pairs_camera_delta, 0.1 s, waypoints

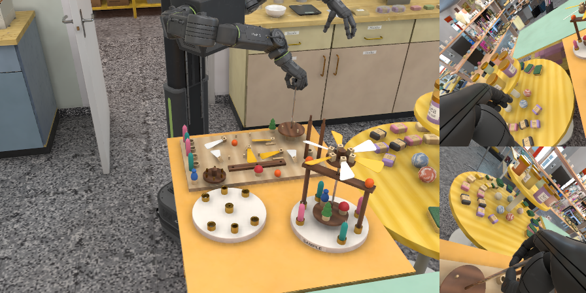R 276 -203 1535, -1 86 51, 94 18 -29, 0, tips 15 32 90, 16 46 91, 5 36 55, -8 34 50, -18 33 45. L 427 -412 1528, 0 83 56, -74 -37 56, 81, tips 13 10 103, 18 -89 104, 3 -90 105, -11 -90 102, -24 -88 86. Base. Camera 909, -1 -83 -56

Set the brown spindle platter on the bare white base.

R: position x=+0 y=-12 z=-20 rotation rx=+0.2 ry=+0.3 rz=+0.4 grip=+1 thumb thumb_x=+0 thumb_y=+4 thumb_z=-3 index index_x=+1 index_y=-6 index_z=-3 middle middle_x=+0 middle_y=+0 middle_z=-1 ring ring_x=+0 ring_y=+0 ring_z=-1 little little_x=+0 little_y=+0 little_z=-1 | L: position x=-1 y=-1 z=+0 rotation rx=+0.0 ry=+0.0 rz=-0.1 | base forward=+0 left=+0 turn_left=+0.1
